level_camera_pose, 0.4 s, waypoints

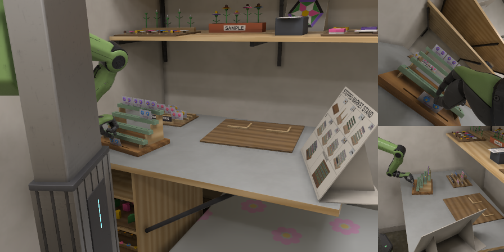R -333 487 1468, 39 84 37, 51 -53 68, 0, tips 20 37 125, 21 57 126, 6 34 78, -10 33 67. Base. Camera 559, -1 30 95, 100 3 0
R417622617539584537551447568000t500500500i500500500m500500500r500500500 B500500500

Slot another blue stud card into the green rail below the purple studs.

R416625617539585535551449569000
